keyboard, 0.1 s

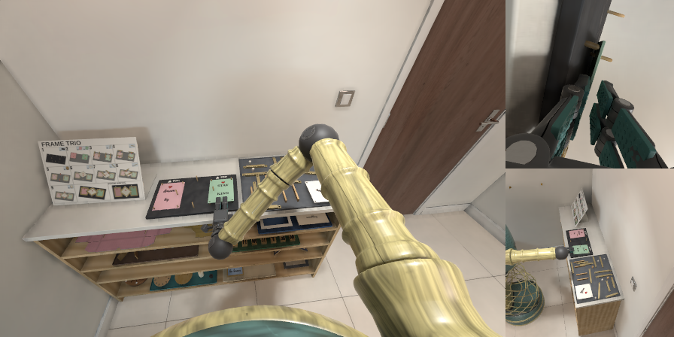R -140 684 568, -12 13 98, -2 -99 13, 13. Base. Head -9 40. Camera 726, 0 65 76, 100 0 0

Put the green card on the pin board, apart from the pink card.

> d1 s4 k2
